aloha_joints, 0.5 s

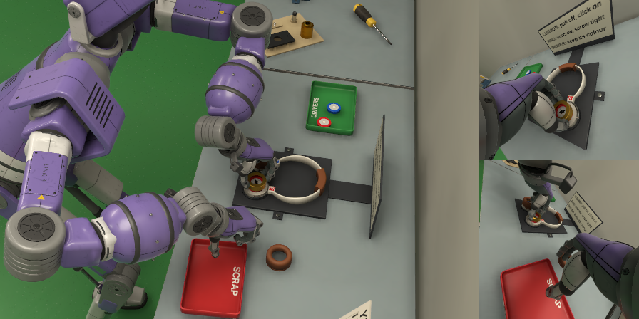R joints -32 98 49 126 87 -40 -3, 429 -244 82, 0 0 -100, 71 71 0, 70, tips 15 4 124, 24 89 125, 6 89 126, -10 40 66. L joints 118 6 -104 107 61 -107 143, 448 -25 47, 0 0 -100, -74 -67 0, 39, tips 15 -20 124, 24 -74 125, 6 -74 125, -11 -43 55. Torso joints 370. Base. Camera 556 -1113 1274, -9 68 -73, 99 17 3
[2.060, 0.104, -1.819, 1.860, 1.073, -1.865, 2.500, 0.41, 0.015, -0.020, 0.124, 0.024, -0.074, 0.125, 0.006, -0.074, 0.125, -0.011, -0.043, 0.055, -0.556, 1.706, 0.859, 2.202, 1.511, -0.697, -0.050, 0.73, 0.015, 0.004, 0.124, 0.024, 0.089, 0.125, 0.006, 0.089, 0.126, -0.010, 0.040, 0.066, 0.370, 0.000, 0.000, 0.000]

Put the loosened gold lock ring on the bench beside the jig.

[2.244, 0.321, -1.869, 2.145, 1.044, -1.703, 2.282, 0.25, 0.017, -0.047, 0.117, 0.022, -0.060, 0.122, 0.007, -0.061, 0.121, -0.011, -0.044, 0.055, -0.587, 1.926, 0.892, 2.276, 1.294, -0.657, 0.364, 0.54, 0.015, 0.014, 0.124, 0.024, 0.080, 0.126, 0.006, 0.080, 0.125, -0.010, 0.040, 0.067, 0.369, 0.000, 0.000, 0.000]
